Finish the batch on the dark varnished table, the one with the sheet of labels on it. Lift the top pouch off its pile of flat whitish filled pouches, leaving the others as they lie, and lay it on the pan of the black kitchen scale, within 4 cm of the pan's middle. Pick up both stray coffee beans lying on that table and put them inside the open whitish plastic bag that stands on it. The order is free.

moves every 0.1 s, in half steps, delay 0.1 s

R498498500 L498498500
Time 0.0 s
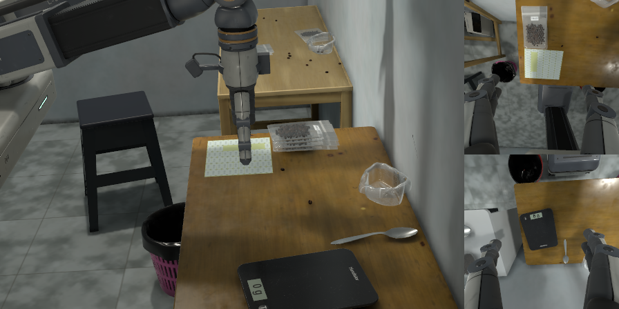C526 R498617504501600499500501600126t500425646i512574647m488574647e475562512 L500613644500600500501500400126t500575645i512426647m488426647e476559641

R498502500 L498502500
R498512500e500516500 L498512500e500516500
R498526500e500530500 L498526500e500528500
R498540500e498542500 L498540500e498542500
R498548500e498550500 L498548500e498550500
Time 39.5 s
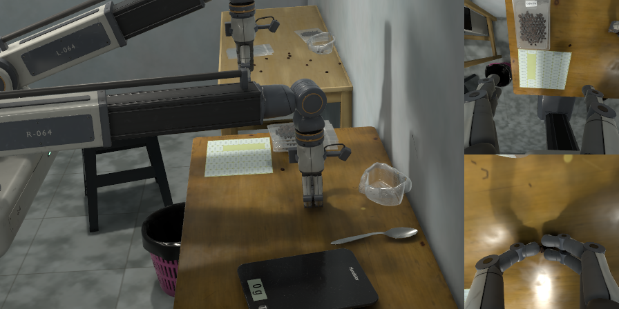C526 R533693578504600501493501400000t500490629i512506630m488508630e505631573 L500641644500600500501500400126t500575645i512426647m488426647e476588641

Rt500504500m500496501
Rt500500499m500500501
Rt500500499i500499499m500500499
hold
Rt500502499i500498499m500499500
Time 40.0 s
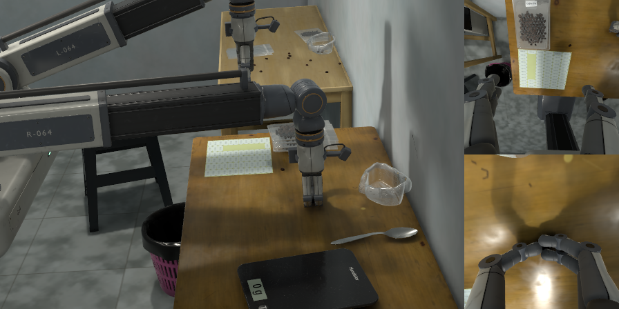C526 R533693578504600501493501400000t500492628i512504630m488506629e505631573 L500642644500600500501500400126t500575645i512426647m488426647e476588641

hold
hold
R498490500
R498482500t500501500
R498478500i500499500
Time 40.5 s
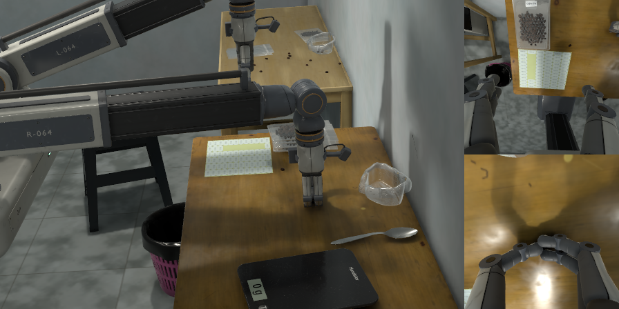C526 R533692578504600501493501400000t500493628i512503629m488505629e505629573 L500642644500600500501500400126t500575645i512426647m488426647e476588641

R500478500
R500474500
R498470500
R498464500
R498464500
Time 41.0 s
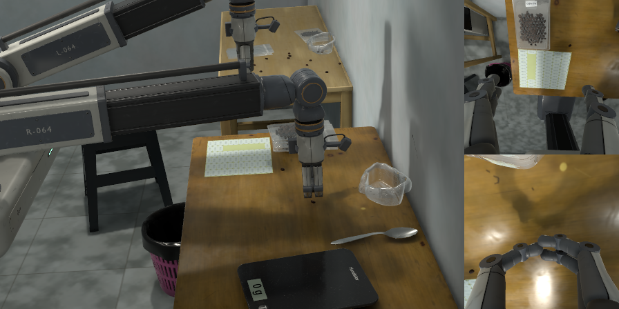C526 R533684578504600501493501400000t500493628i512503630m488505630e505623574 L500641644500600500501500400126t500575645i512426647m488426647e476588641

R498476500
hold
hold
hold
R498498498500508500500t500499500i500501500m500501500
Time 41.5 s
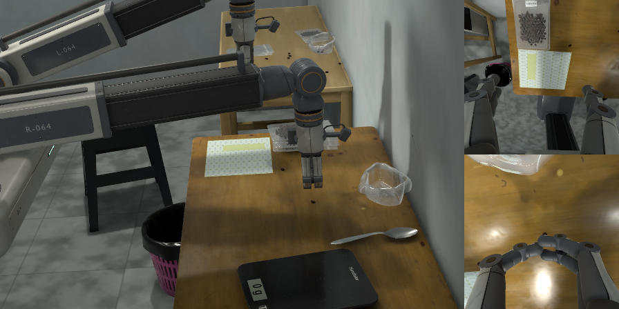C526 R533682578504600501492501400000t500493628i512503630m488505630e505621574 L500642644500600500501500400126t500575645i512426647m488426647e476588641

R498498498500516500500t500494501i500507501m500506501
R498496496502524500500t500489502i500513501m500511501
R498496496502530500500t500489501i500514500m500512501
R498496496500534500500
R498498496500536500500i500505500
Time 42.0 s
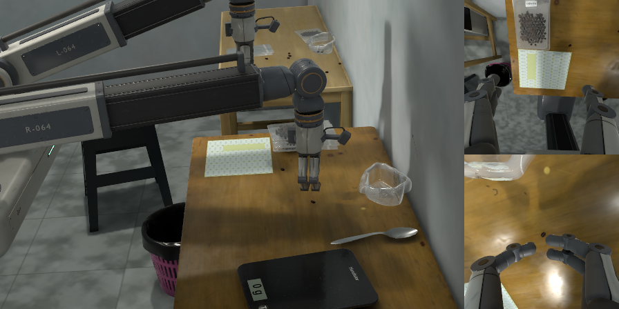C526 R533682577504600501466502406019t500481630i512517630m488518631e505621573 L500641644500600500501500400126t500575645i512426647m488426647e476588641

R498498496502536500500
R498498496502536500500
R498502496500534500500
R498508496500530500500
R498518498500520500500
